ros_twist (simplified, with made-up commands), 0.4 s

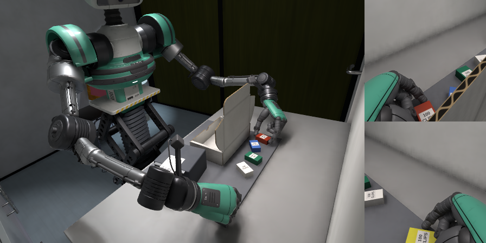R 606 -203 889, -20 51 -84, 91 41 3, 20, tips 15 23 124, 15 71 126, 6 43 75, -10 40 66, -21 39 60. L 588 123 888, -18 -52 -84, -93 37 -3, 33, tips 15 -13 125, 15 -80 125, 6 -43 74, -10 -40 66, -22 -39 59. Base. Camera 794 -521 1321, -60 65 -47, 77 63 -11

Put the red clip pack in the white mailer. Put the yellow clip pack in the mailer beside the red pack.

right_twist: {linear: {x: 0.000, y: 0.000, z: 0.000}, angular: {x: 0.00, y: 0.00, z: 0.00}}
right_gripper: {position: 0.011}
right_thumb: {thumb_x: 0.000, thumb_y: 0.011, thumb_z: 0.000}
right_index: {index_x: 0.000, index_y: -0.012, index_z: 0.000}
right_middle: {middle_x: 0.000, middle_y: 0.000, middle_z: 0.000}
right_ring: {ring_x: 0.000, ring_y: 0.000, ring_z: 0.000}
right_little: {little_x: 0.000, little_y: 0.000, little_z: 0.000}
left_twist: {linear: {x: 0.000, y: 0.000, z: 0.000}, angular: {x: 0.00, y: 0.00, z: 0.00}}
left_gripper: {position: 0.027}
left_thumb: {thumb_x: 0.000, thumb_y: -0.008, thumb_z: 0.000}
left_index: {index_x: 0.000, index_y: 0.004, index_z: 0.000}
left_middle: {middle_x: 0.000, middle_y: 0.000, middle_z: 0.000}
left_ring: {ring_x: 0.000, ring_y: 0.000, ring_z: 0.000}
left_little: {little_x: 0.000, little_y: 0.000, little_z: 0.000}
cmd_vel: {linear: {x: 0.000, y: 0.000}, angular: {z: 0.000}}
